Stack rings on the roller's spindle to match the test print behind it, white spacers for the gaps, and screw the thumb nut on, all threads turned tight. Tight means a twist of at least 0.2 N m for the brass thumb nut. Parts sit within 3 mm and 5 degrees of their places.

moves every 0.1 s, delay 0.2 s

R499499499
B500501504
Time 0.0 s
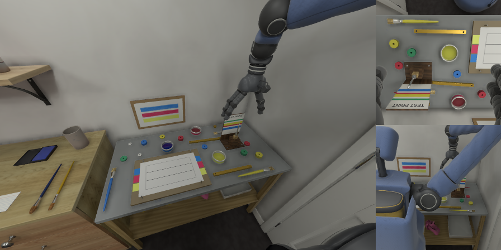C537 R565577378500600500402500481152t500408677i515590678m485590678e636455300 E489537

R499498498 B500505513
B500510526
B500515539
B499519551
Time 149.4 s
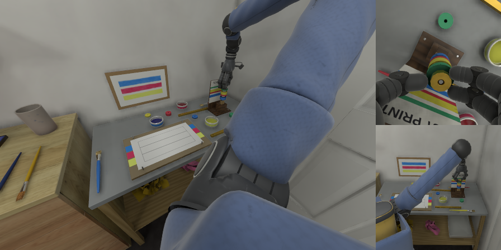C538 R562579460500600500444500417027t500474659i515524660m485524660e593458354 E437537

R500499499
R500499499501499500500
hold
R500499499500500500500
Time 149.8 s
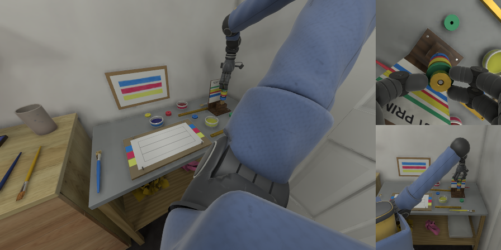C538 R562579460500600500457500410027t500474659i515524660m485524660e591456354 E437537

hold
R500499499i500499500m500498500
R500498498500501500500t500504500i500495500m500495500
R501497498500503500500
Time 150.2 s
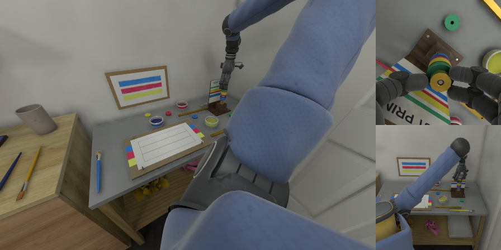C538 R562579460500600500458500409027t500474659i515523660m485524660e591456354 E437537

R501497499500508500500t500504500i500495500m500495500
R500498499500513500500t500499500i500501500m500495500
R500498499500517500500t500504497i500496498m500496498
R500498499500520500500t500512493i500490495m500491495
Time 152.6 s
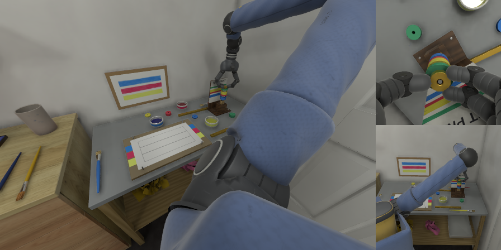C538 R563579459500600500400500508017t500479658i515520660m485517659e604469356 E437537

R499498500501461500500t500498499i500502499e485486501
R499498500501451500500
R499498500501447500500m500501500
R499499499501446500500t500501500
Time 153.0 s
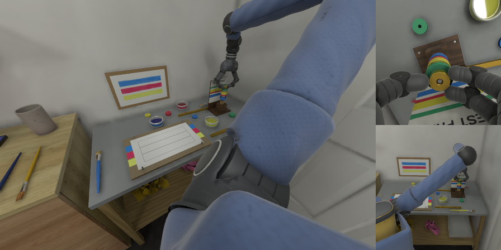C538 R562579459500600500403500476023t500476658i515522660m485520659e600466355 E437537

R500498499501449500500m500501501
R500499499501466500500t500500501
R500498499501486500500m500501501
Rm500501500
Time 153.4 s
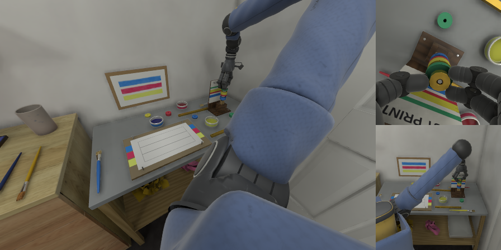C538 R562579460500600500447500415023t500476657i515523660m485521659e592458354 E437537

Rm500501500
Rt500504501i500497501m500497501
R500498499500502500500t500505501i500495501m500496501
R500498499500504500500t500505500i500495500
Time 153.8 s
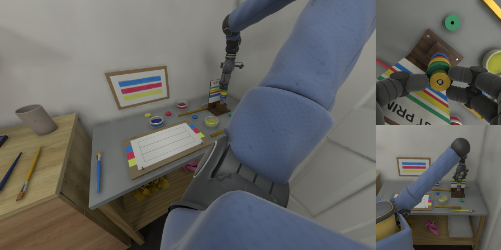C538 R562579460500600500458500409024t500475658i515523660m485522659e591457353 E437537

R500499499500509500500t500502499i500498499m500498499
R500499499500514500500t500509494i500492495m500492495
R500499499500518500500t500516490i500487492m500487492
R500498498500520500500t500518489i500485492m500485492
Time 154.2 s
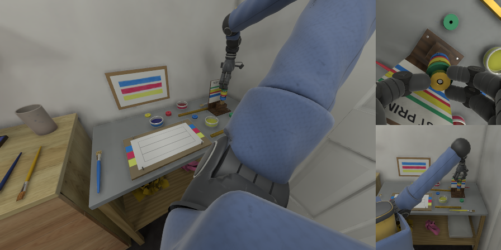C538 R562578460500600500452500412019t500478659i515520661m485520661e592457354 E437537

R500498498500521500500t500518490i500484492
R500497498500521500500
R501497498500521500500m500487494
R501498498500521500500
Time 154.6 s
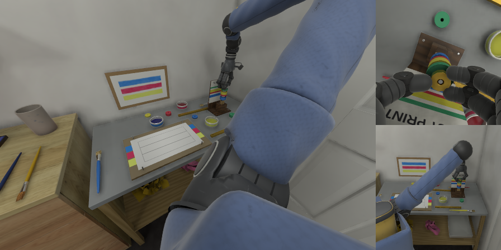C538 R562579460500600500427500432016t500480657i515519659m485517658e596461354 E437537

R500498498499521500500
R500498498499521500500
R500498499500522500500
R500498498500522500500
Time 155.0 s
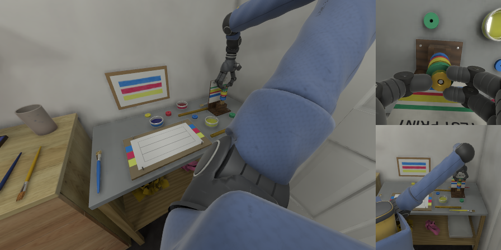C538 R563579459500600500411500454015t500480658i515520659m485517659e599464355 E437537

R500498498500521500500
R500498498500521500500
R500497498500521500500
R500497499500521500500
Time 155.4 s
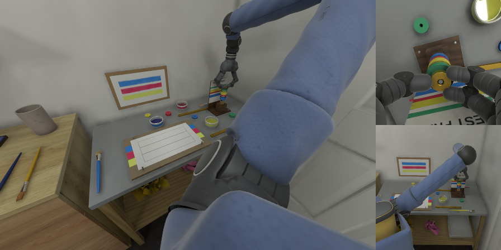C538 R563579459500600500401500483015t500480658i515520659m485517659e602467356 E437537

R500498499500514500500
hold
hold
hold
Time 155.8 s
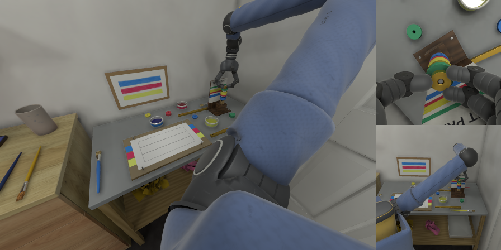C538 R563579459500600500401500510015t500480658i515520660m485517659e604470356 E437537

hold
hold
R499497499
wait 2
R499497498500500500500t500510495i500491496m500493497
R499497498500498500500t500501500i500499500m500499500
R499497498500496500500t500499500i500501500m500501500
R500497498500492500500t500498500i500502500m500502500
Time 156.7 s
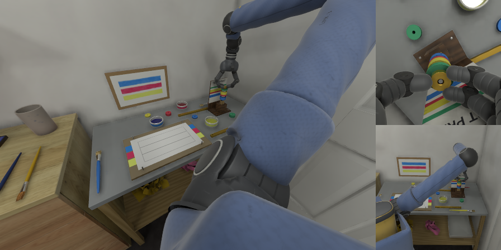C538 R562579459500600500400500509016t500480658i515520660m485517659e604470356 E437537

R500498499501477500500t500498499i500503499m500503499e490492502
R499498500501461500500
R499498500501451500500t500499499
R500499500501448500500
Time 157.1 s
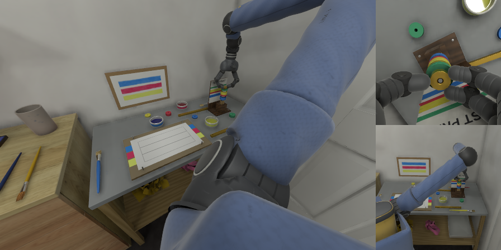C538 R562578459500600500400500492021t500477658i515522660m485520659e602468356 E437537

R500499499500446500500i500499500
R499498499500448500500
R499498499501466500500
R500498499501486501500
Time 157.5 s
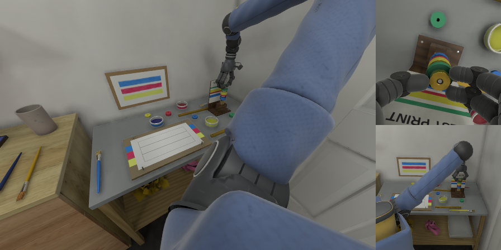C538 R562578460500600499440500420023t500476657i515523659m485521659e592458354 E437537

hold
hold
R500499499500502500500t500503501i500497500m500498501
R500498499500505500500t500505501i500496500m500497501
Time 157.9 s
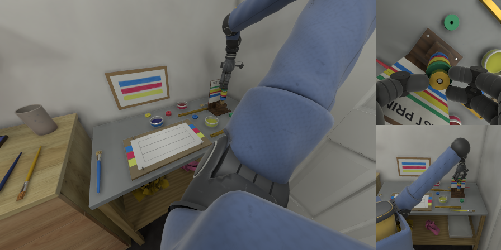C538 R562578460500600500458500409023t500476657i515523659m485521659e591457354 E437537

R500498499500510500500i500496501
R500498499500515500500t500502499i500498499m500499499
R500499498500518500500t500509494i500492496m500493496
R500499498500520500500t500516490i500486492m500487493
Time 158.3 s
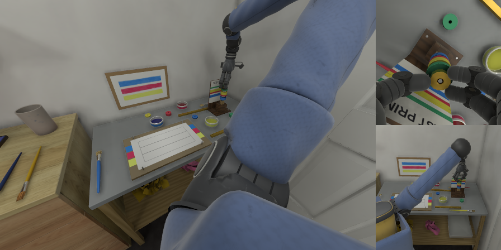C538 R562578460500600500451500413020t500478659i515521660m485520660e592458354 E437537

R500499499500521500500t500517490i500485492m500485493
R500499499500522500500m500485492
R499499499500522499500
R500499499500521499500
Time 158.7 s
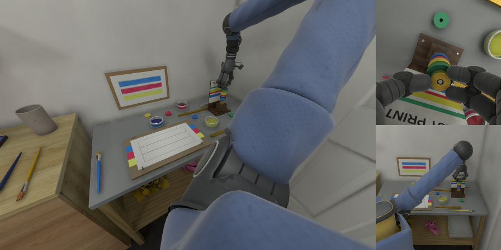C538 R562578460500600500429500429018t500480658i515520660m485521660e596461354 E437537

R499499500500516500500m500484492
R499499500500511500500
R499499500500508500500
R499499500500508500500
